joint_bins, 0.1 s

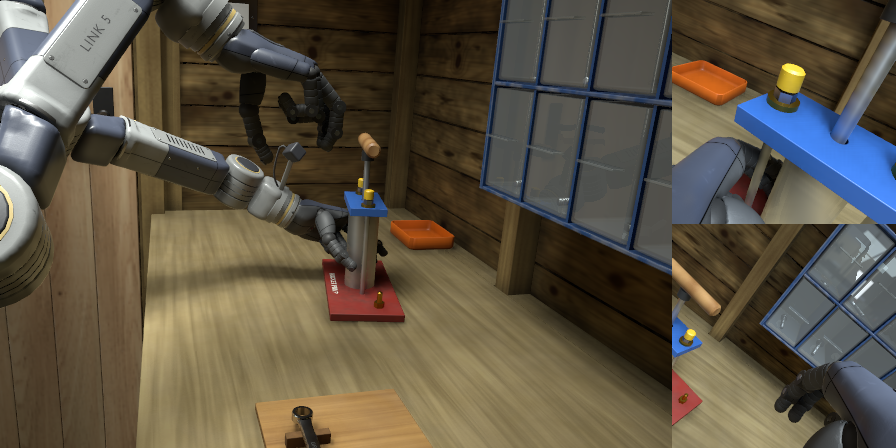R joints 37 48 -56 120 24 -94 32, 499 -130 273, 24 4 -97, 96 15 24, 55, tips 15 12 124, 24 82 126, 6 81 125, -10 40 66, -21 39 60. L joints -59 55 107 76 11 -27 -16, 638 90 58, 57 -56 -60, -70 -71 1, 62, tips 15 -9 124, 23 -91 128, 6 -79 126, -10 -43 56, -22 -41 51. Torso joints 621. Base. Camera 429 -817 377, 17 95 -27, 99 -16 5

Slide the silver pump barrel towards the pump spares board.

128 128 128 128 128 128 128 146 128 128 128 128 128 128 128 128 128 128 128 128 128 128 128 128 128 128 128 128 128 128 255 128 128 129 128 125 127 128 125 128 128 129 132 129 129 131 128 128 128 128
